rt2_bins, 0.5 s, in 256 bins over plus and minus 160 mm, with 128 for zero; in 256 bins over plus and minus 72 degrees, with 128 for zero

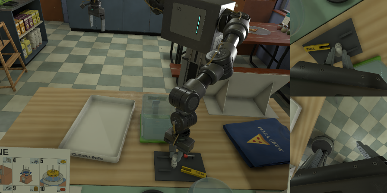R 394 -492 342, 0 0 -100, 0 -100 0, 110. L 657 384 74, 0 0 -100, 7 -100 0, 22. Base. Camera 1200 667 781, -62 -54 -57, -69 72 6

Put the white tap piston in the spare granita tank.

0 128 128 128 128 128 128 0 127 127 177 128 128 128 222 128 128 128
